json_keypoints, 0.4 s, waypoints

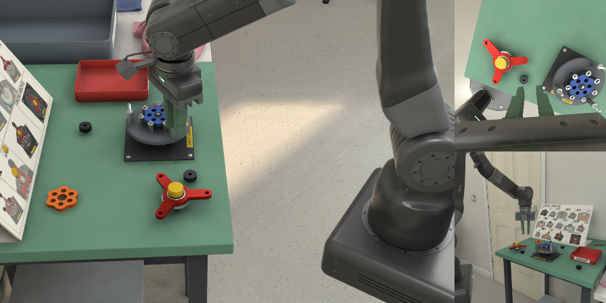R 476 139 969, 0 0 -100, 91 -42 0, 20. Base. Camera -81 912 1705, 38 -66 -64, -85 -52 3
{"arm": {"points": [476.1, 139.1, 1088.8, 458.0, 147.8, 968.8, 494.4, 131.0, 968.8]}, "base": [0.0, 0.0, 0.000]}

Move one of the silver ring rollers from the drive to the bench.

{"arm": {"points": [531.9, 54.4, 1079.7, 519.3, 70.5, 959.8, 544.0, 38.9, 959.7]}, "base": [-0.1, 0.0, 0.000]}
